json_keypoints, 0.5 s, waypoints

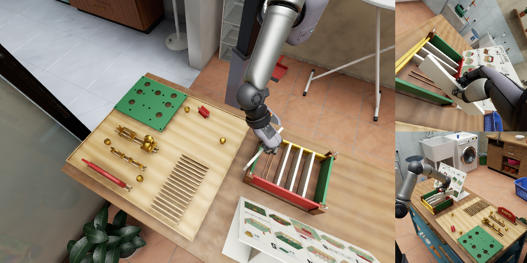R 406 -451 175, 0 0 -100, 98 21 0, 3, tips 12 32 104, 20 47 105, 5 48 105, -9 36 47. Base. Camera 521 -757 748, -42 24 -88, 53 85 -3
{"arm": {"points": [406.4, -451.5, 294.9, 395.0, -453.8, 174.9, 417.4, -449.1, 174.9], "thumb": [12.3, 32.0, 104.2], "index": [20.3, 47.3, 105.4], "middle": [4.5, 47.7, 105.3], "ring": [-8.7, 35.8, 47.0]}, "base": [0.0, 0.0, 0.000]}

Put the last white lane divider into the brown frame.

{"arm": {"points": [434.5, -397.0, 267.1, 426.4, -401.6, 147.0, 443.7, -391.6, 147.1], "thumb": [14.2, 48.2, 97.3], "index": [18.5, 38.9, 102.3], "middle": [4.3, 39.6, 101.5]}, "base": [0.1, 0.0, 0.000]}
